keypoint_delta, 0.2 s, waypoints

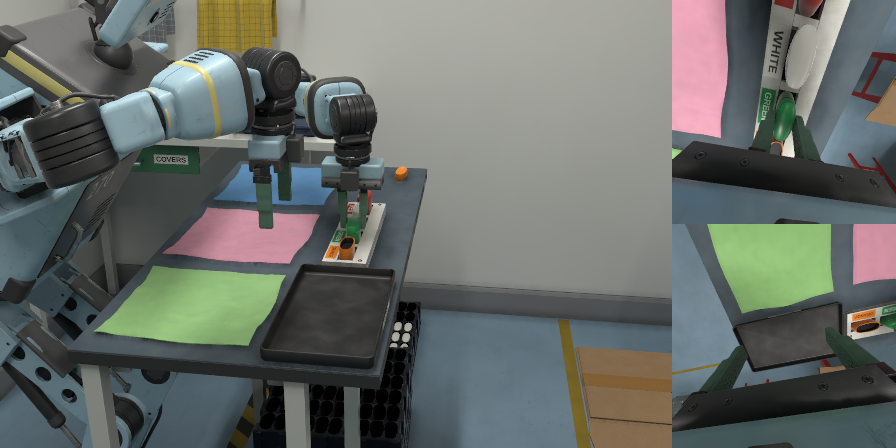R -100 453 1187, 0 100 0, 18 0 98, 110. L 24 583 1442, 0 100 0, 98 0 -18, 25. Base. Camera 642, -1 38 93, 100 2 0

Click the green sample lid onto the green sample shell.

R501501500500499499500499499 L501513500492500501504499499 B500500500
